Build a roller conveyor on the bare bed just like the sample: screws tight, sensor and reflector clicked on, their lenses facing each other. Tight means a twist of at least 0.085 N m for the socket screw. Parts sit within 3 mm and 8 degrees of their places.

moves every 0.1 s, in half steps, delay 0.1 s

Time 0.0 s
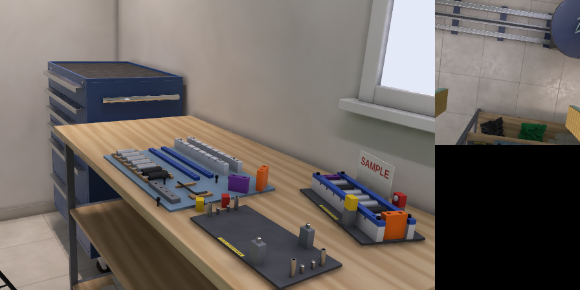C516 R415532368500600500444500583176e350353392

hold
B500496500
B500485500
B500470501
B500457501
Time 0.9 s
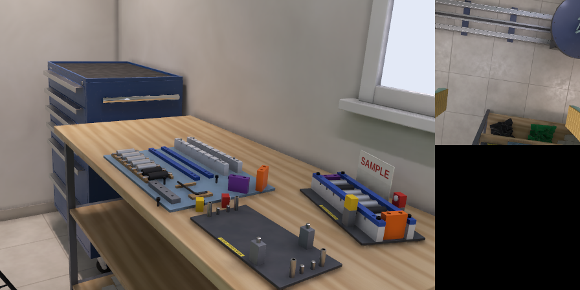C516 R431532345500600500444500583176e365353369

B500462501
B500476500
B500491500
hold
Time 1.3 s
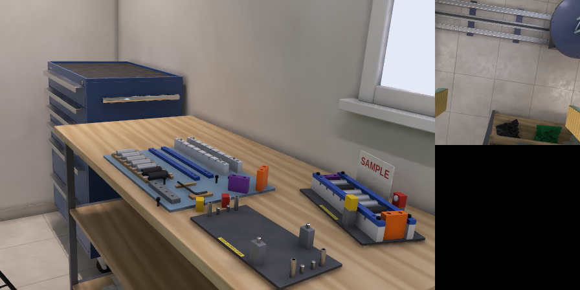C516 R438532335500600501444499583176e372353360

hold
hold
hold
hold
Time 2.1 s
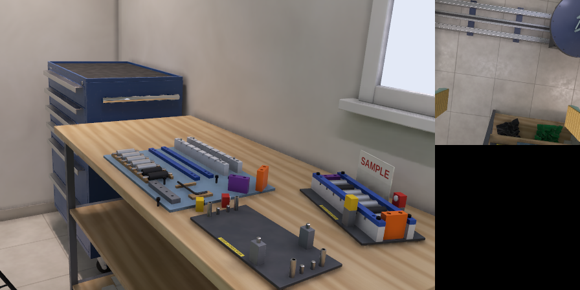C516 R439534339500600500445500584162e373354362

R540532590500508500460
R546538606500510500460
R551540613500510500460
R550542615502510499460
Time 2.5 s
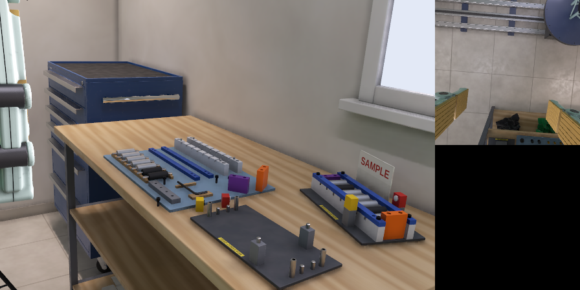C516 R448541360499600499451500587113e384359373

R552540616503510497460
R550542615503510497460
R552540616503510497460
R552542616503510497466
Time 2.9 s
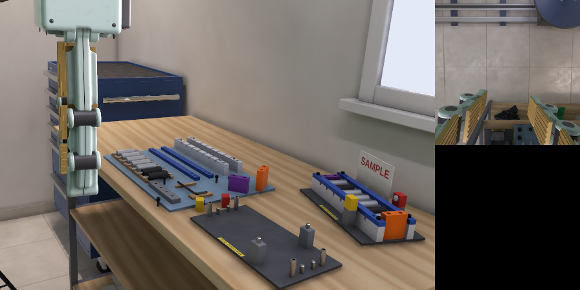C516 R459550384499600498458501591055e395367388

R552540616505510497500
R552540616505512497500
R553542614505512497500
R552542616503510497500
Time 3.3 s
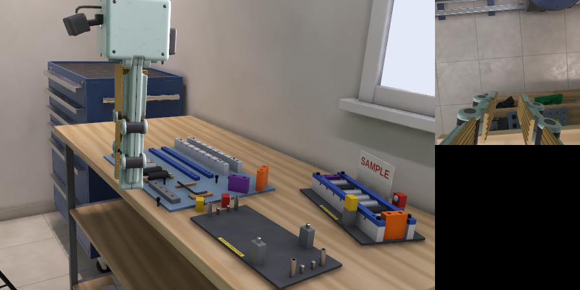C516 R470558408499600498466501594036e404377403

R552542616503510497500
R552542616505510497500
R553542614505510497500
R553540614503510497500
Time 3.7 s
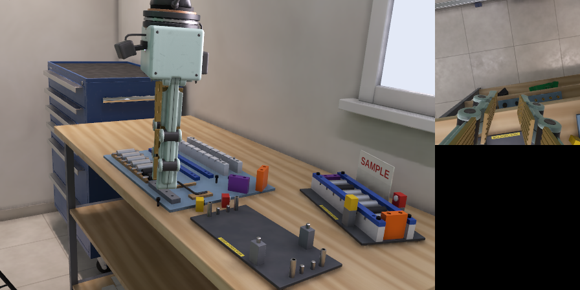C516 R481567433498600498473501596036e412389419

R552540616503510495500
R552542616503512495500
R553542614505512495500
R554542616505510497500
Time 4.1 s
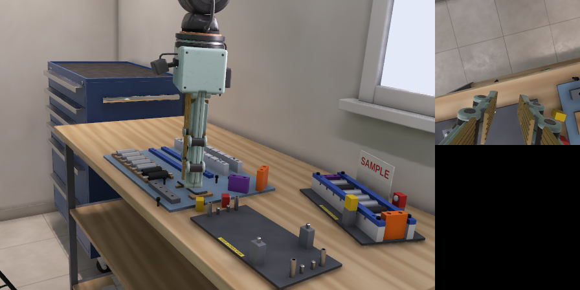C516 R492576457498600498481501598036e418404434

R553542614503510497500
R554542614503510495500
R551542611503510495500
R546540598503510495500
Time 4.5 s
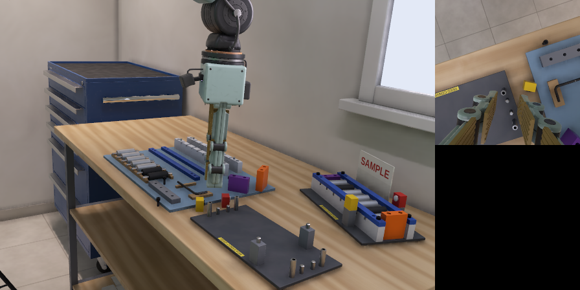C516 R501583478498600498488502599036e421417445

R538540579503508495500
R525536547
R513528522
R505516503
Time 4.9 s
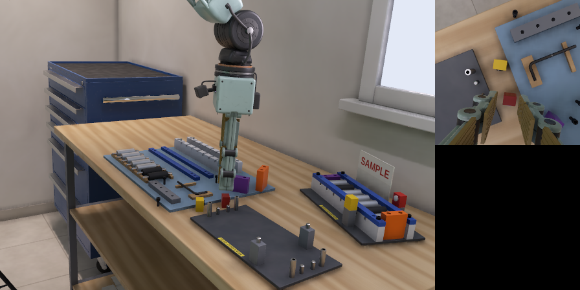C516 R508592493499600498493502600036e424434456

R502506499505500497500
hold
hold
R500516500
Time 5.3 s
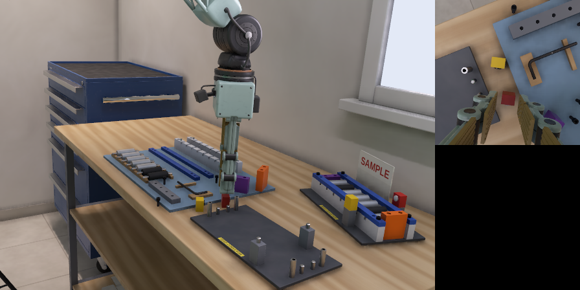C516 R508592493500600500493500600036e424434455

R500532500
R500540500
R500530500
R500514500
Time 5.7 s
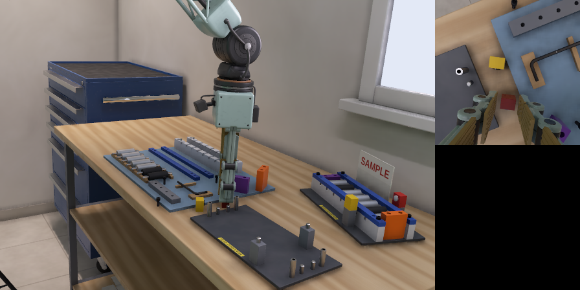C516 R508599493500600500493500600036e426438456

hold
hold
R500500500500500500476
hold
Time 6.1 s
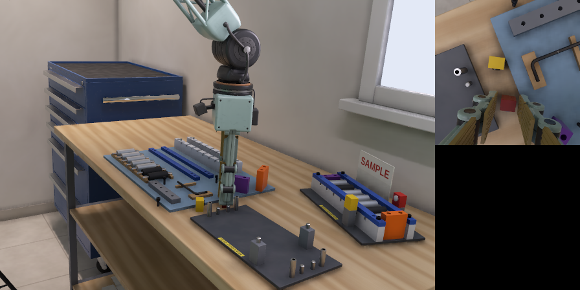C516 R508600493500600500493500600036e426439456

hold
hold
hold
hold
R500480500
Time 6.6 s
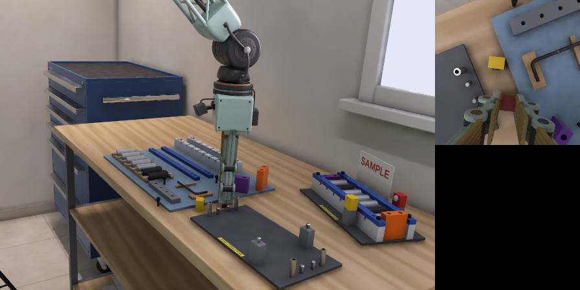C516 R508600493500600500493500600023e426439456

R504462501
R516456504
R535468507
R565492514
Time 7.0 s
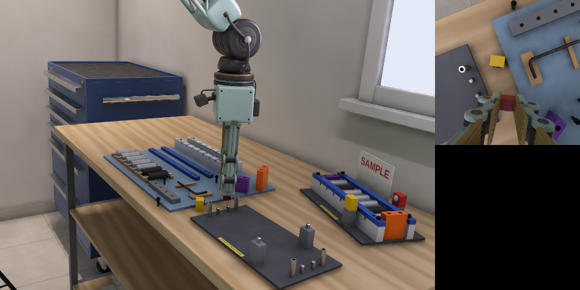C516 R510593493500600500492500600023e426436455

R588506519
R594518521
R584518518
R565516514
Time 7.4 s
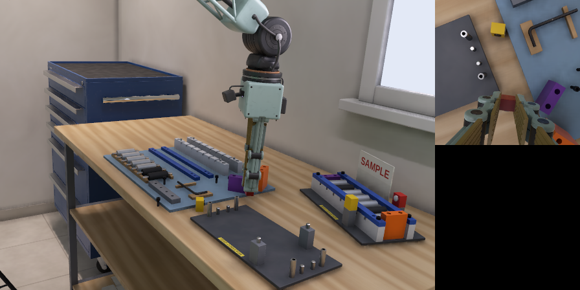C516 R525593496497600499492501600023e431454455

R541518510
R519514505
hold
hold
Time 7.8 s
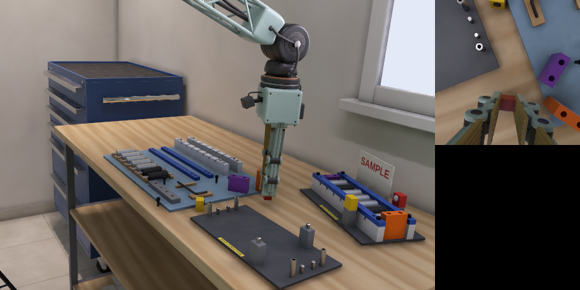C516 R534596498499600500493500600023e433469455

hold
hold
R501500502
hold
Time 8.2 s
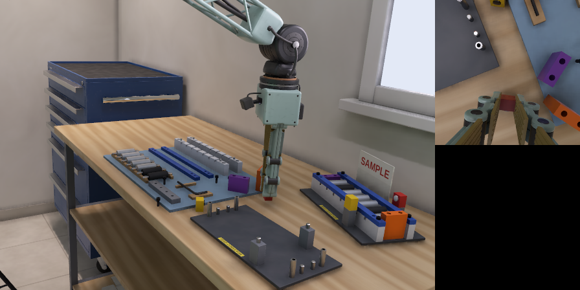C516 R534596498500600500493500600023e433469455

R500502502
hold
hold
hold
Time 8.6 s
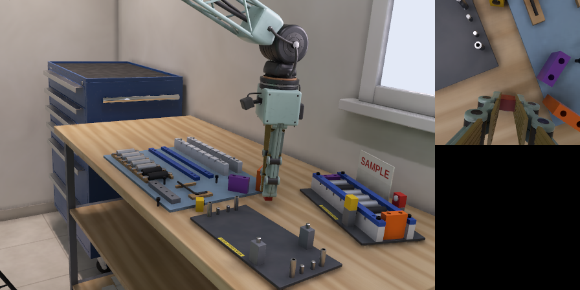C516 R534596499500600500493500600023e433469455

R500504500
R500510500
R500514500
R500514500500502500500
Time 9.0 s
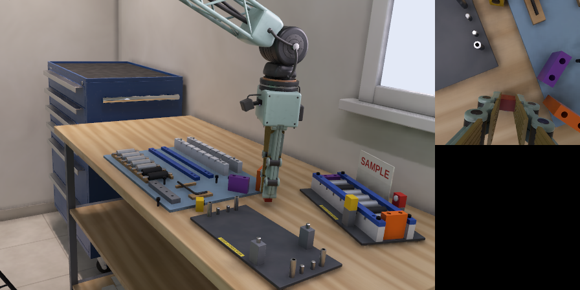C516 R534597499500600500493500600023e433470455

R500510500
R500508500500500498515
hold
R500500500500500500500
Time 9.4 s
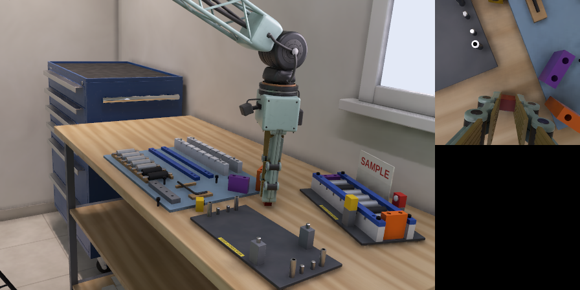C516 R534600498500600500493500600023e433471455

hold
hold
hold
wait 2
R500482500
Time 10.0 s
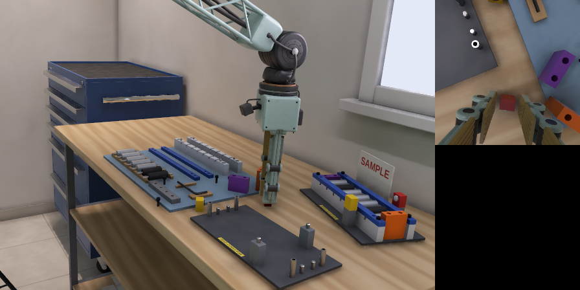C516 R534600499500600500493500600038e433472455

R498460501500502500500
R489432510500506500500
R477422519500514500500
R456434537500528500500
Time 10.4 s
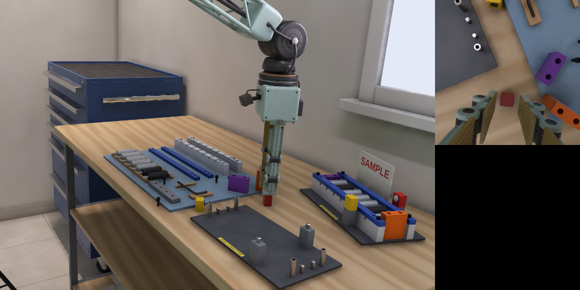C516 R533590500501600500496500600038e431459456

R441458549500538502492
R433492556498542501500
R440510551498538501500
R459520533500526502500
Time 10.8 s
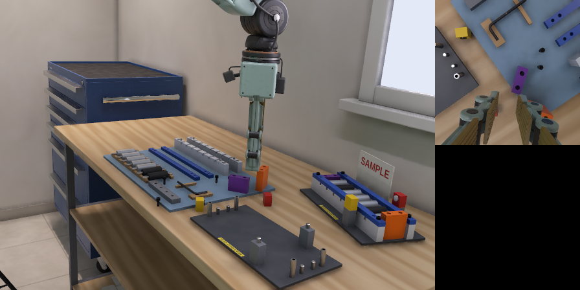C516 R520583510501600500524500597030e424445464

R482522516501512502500
R493518502
hold
R500500500500500502500
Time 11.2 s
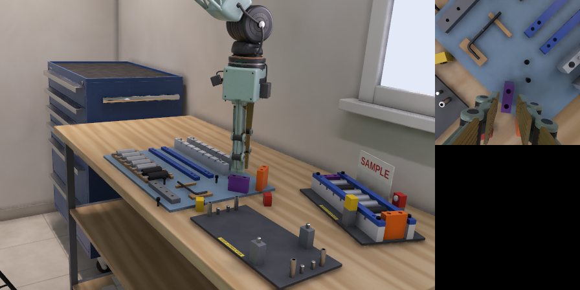C516 R517587513501600500532500595030e424446465

hold
hold
R502518500
R502538500
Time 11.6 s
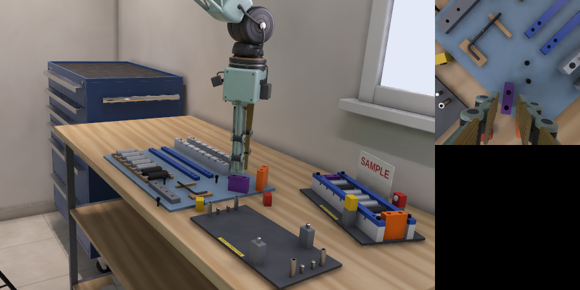C516 R516587513500600500532500595030e424447465

R500550500
R498540500
R500518500
hold
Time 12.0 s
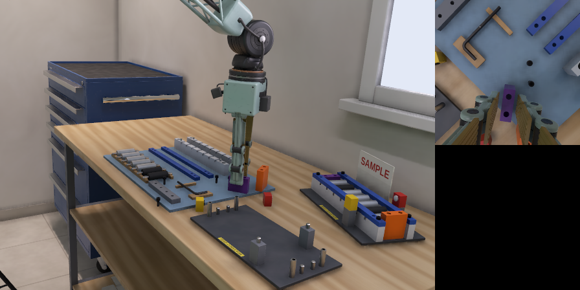C516 R517595513500600500532501595030e425453466

R500500500
R500500500500500500478
hold
hold
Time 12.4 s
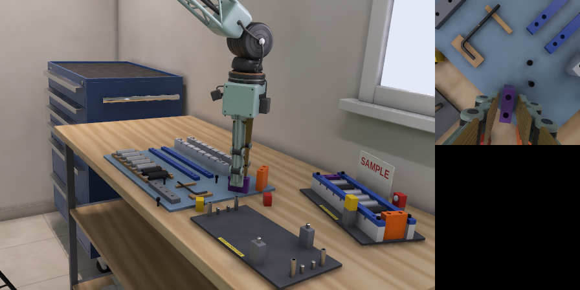C516 R517596513500600500532500595030e425454466

hold
hold
hold
hold
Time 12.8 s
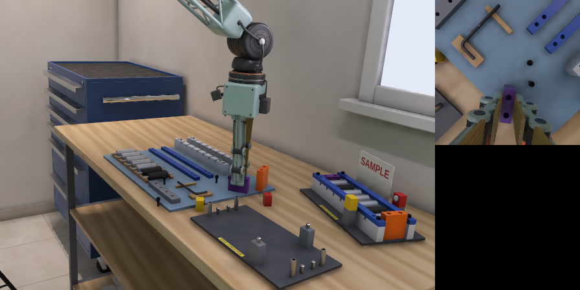C516 R517596513500600500532500595017e425454466

hold
R500480498
R498460493500496500500
R492448475500482500500
R487452454500466500500
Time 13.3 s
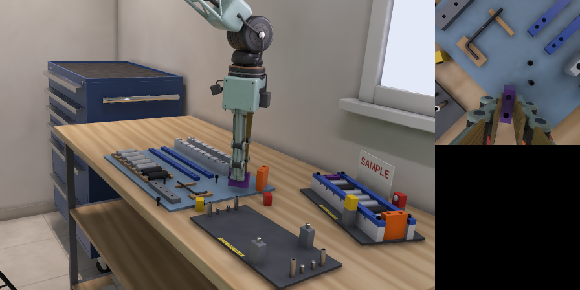C516 R516589511501600500527500596017e424446464

R480458429500448502500
R475460409500434502500
R471470400499428504500
R471482398499428504500
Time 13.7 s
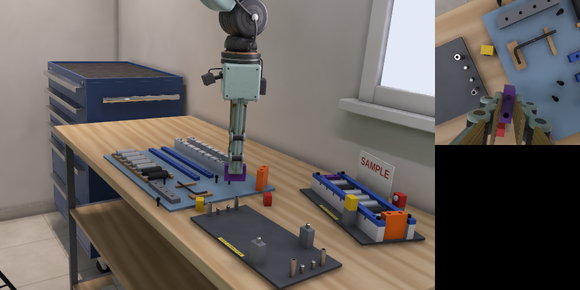C516 R512582496502600501489499599017e423432457

R475502409497434503500
R480528431497450503500
R486546455495468503500
R493546478495484503500
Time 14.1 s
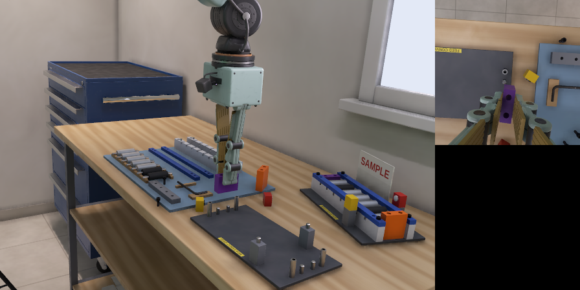C516 R507585479501600502449499586017e423421446

R498530493
R500512500
R500504500500500498500
hold
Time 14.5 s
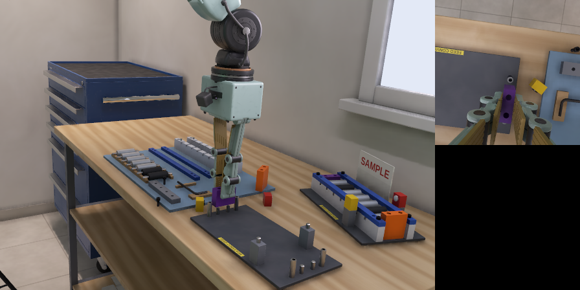C516 R506590478500600500445500583017e425426446

hold
R500506502
R500512502
R500514500
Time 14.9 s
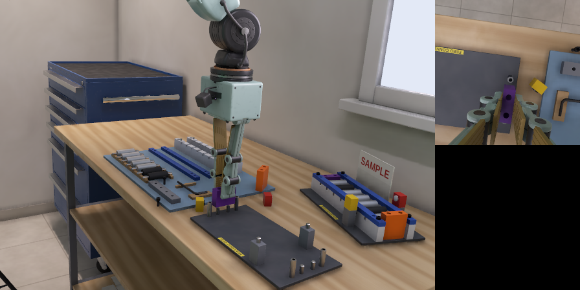C516 R506591478500600500445500583017e425426446

R500512500
R500510500
R500514500
R500516500
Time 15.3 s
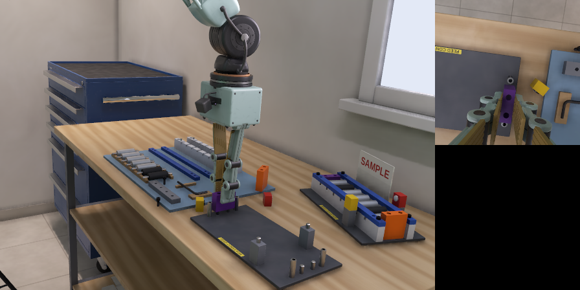C516 R506593478500600500445500583017e426428447

R500514500
R500510500
hold
hold
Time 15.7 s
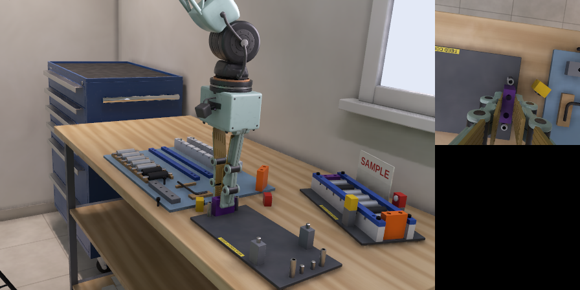C516 R506596478500600500445500583017e426430447

R500500500
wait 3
R500500500500500500510
hold
hold
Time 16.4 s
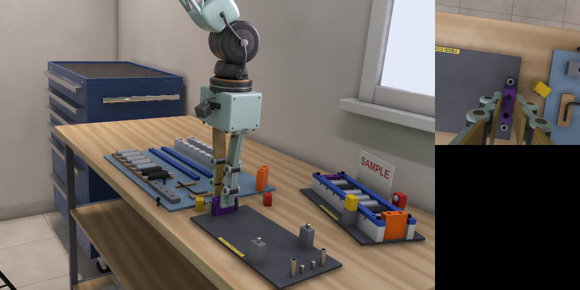C516 R506596478500600500445500583024e426430447

hold
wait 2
R500482500
R499462504
R496442517500508500500
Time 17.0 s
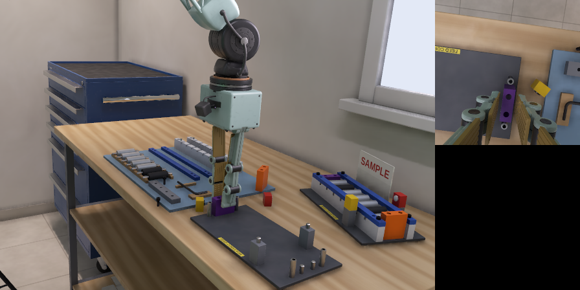C516 R506592478501600500445500583028e425427447

R493442537500518500500
R487460571500532502500
R482482599500544502500
R477498618500556502500
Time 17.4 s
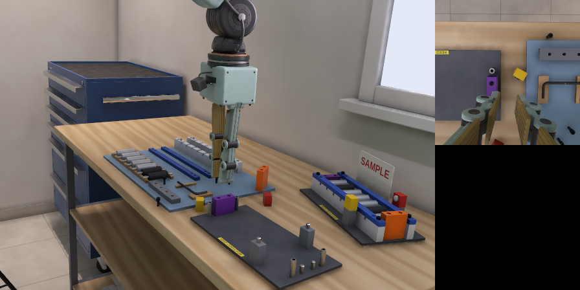C516 R504583491500600501464500593028e421423454

R475502628500560500500
R476502632500562500500
R476506634500562500500
R476504632502562499500
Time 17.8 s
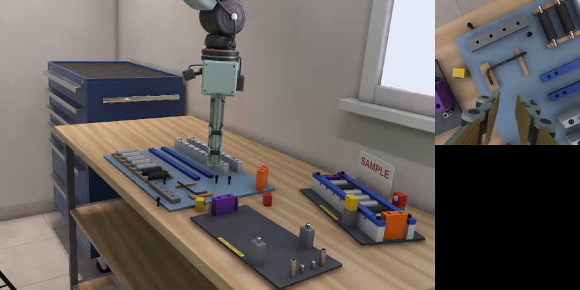C516 R499584515500600499503501600028e417428466

R474504632502562499500
R476504632502562499500
R476506632502560499500
R476504630504560499500
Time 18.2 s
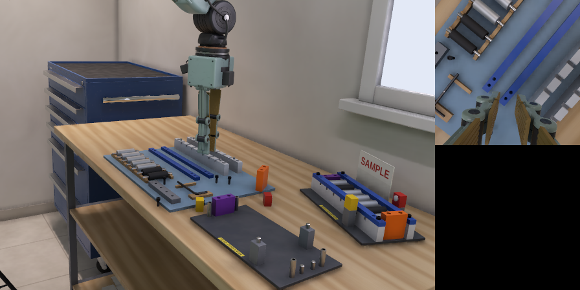C516 R494584543500600498548502588028e412440482

R477504626504558499500
R480508608504552499500
R483514586502540499500
R492520551502524499500
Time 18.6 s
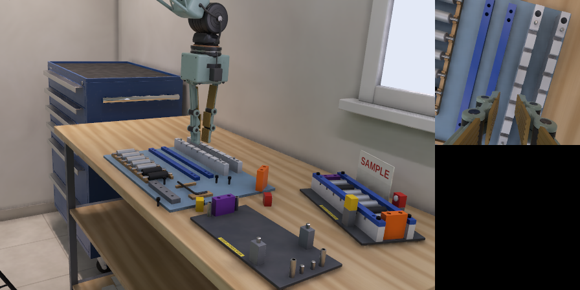C516 R488585569499600498580502560028e405460498

R498526526504512499500
R502518507
hold
hold
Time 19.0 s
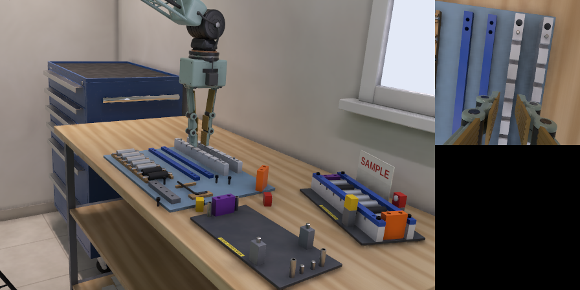C516 R488589573500600499583501555028e405466499

hold
hold
hold
hold
hold
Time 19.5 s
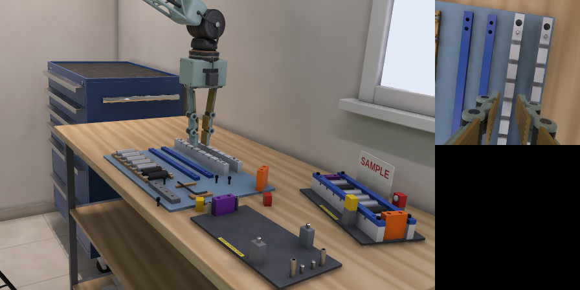C516 R488589572500600500583500555028e405464499

hold
R502512500
R502524500
R500540500
R500542500
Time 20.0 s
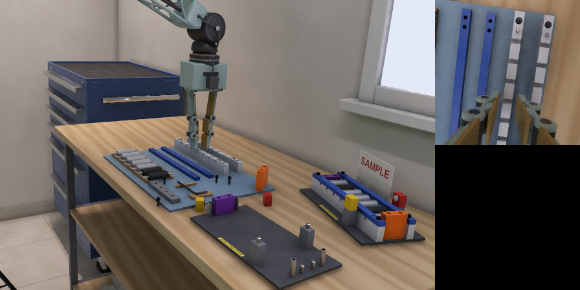C516 R488592572500600500583500555028e405467499

R500534500
R502524500
R500508500500500498500
R500502500
